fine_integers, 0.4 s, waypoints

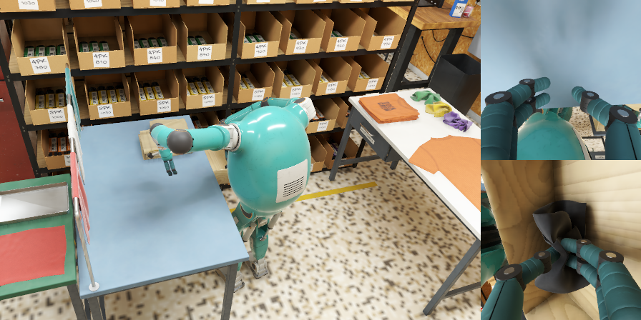R 303 -43 695, -74 19 -65, 63 -17 -76, 0, tips 0 -9 144, 12 8 145, -12 9 146. L 162 415 961, -11 -23 -97, 91 -41 0, 27, tips 0 23 146, 12 -21 147, -12 -21 147. Base. Camera -1126 1068 2279, 59 -48 -65, -56 -82 10
30323,-4308,69505,-18799,-14492,6681,20,0,-877,14402,1151,798,14519,-1152,908,14560,16242,41476,96128,25011,16275,-3296,2699,0,2265,14571,1152,-2146,14653,-1152,-2143,14670,0,0,0

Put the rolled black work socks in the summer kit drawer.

30766,-4369,68705,-18295,-14084,7095,0,0,1300,13072,1151,-854,13758,-1151,-901,13689,16296,41552,96156,25033,16245,-3273,2695,0,2228,14565,1152,-2159,14634,-1152,-2122,14661,-24,18,5
